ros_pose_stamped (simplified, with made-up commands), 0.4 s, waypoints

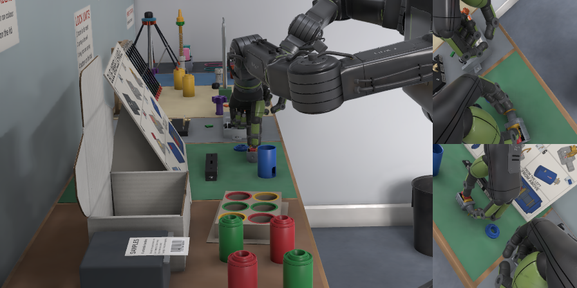R 401 -184 68, 0 1 -100, 91 42 1, 0, tips 17 37 106, 19 57 108, 7 44 74, -10 40 66, -21 40 59. L 443 -59 40, 1 20 -98, 0 98 20, 28, tips 15 -25 124, 24 -67 125, 6 -69 125, -10 -41 62, -22 -39 57. Base. Camera 504 1505 486, 2 -96 -28, -100 -1 -2
right_pose: {position: {x: 0.4014, y: -0.1838, z: 0.0681}, orientation: {x: -0.537, y: -0.844, z: -0.004, w: 0.001}}
right_gripper: {position: 0.0000}
right_thumb: {thumb_x: 0.0170, thumb_y: 0.0371, thumb_z: 0.1061}
right_index: {index_x: 0.0186, index_y: 0.0575, index_z: 0.1082}
right_middle: {middle_x: 0.0066, middle_y: 0.0435, middle_z: 0.0741}
right_ring: {ring_x: -0.0099, ring_y: 0.0401, ring_z: 0.0659}
right_little: {little_x: -0.0209, little_y: 0.0396, little_z: 0.0594}
left_pose: {position: {x: 0.4429, y: -0.0590, z: 0.0405}, orientation: {x: -0.001, y: 0.995, z: 0.100, w: 0.004}}
left_gripper: {position: 0.0284}
left_thumb: {thumb_x: 0.0150, thumb_y: -0.0247, thumb_z: 0.1243}
left_index: {index_x: 0.0237, index_y: -0.0673, index_z: 0.1251}
left_middle: {middle_x: 0.0062, middle_y: -0.0690, middle_z: 0.1252}
left_ring: {ring_x: -0.0096, ring_y: -0.0411, ring_z: 0.0623}
left_little: {little_x: -0.0216, little_y: -0.0392, little_z: 0.0567}
base: {forward: 0.0000, left: 0.0000, turn_left: 0.000}

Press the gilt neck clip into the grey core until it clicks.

right_gripper: {position: 0.0005}
right_thumb: {thumb_x: 0.0171, thumb_y: 0.0372, thumb_z: 0.1060}
right_middle: {middle_x: 0.0066, middle_y: 0.0434, middle_z: 0.0741}
right_ring: {ring_x: -0.0099, ring_y: 0.0402, ring_z: 0.0656}
right_little: {little_x: -0.0207, little_y: 0.0396, little_z: 0.0594}
left_pose: {position: {x: 0.4430, y: -0.0589, z: 0.0392}, orientation: {x: -0.001, y: 0.995, z: 0.099, w: 0.003}}
left_gripper: {position: 0.0261}
left_thumb: {thumb_x: 0.0150, thumb_y: -0.0258, thumb_z: 0.1245}
left_index: {index_x: 0.0238, index_y: -0.0680, index_z: 0.1251}
left_middle: {middle_x: 0.0062, middle_y: -0.0681, middle_z: 0.1251}
left_ring: {ring_x: -0.0096, ring_y: -0.0401, ring_z: 0.0653}
left_little: {little_x: -0.0206, little_y: -0.0392, little_z: 0.0587}
base: {forward: -0.0001, left: -0.0001, turn_left: 0.000}
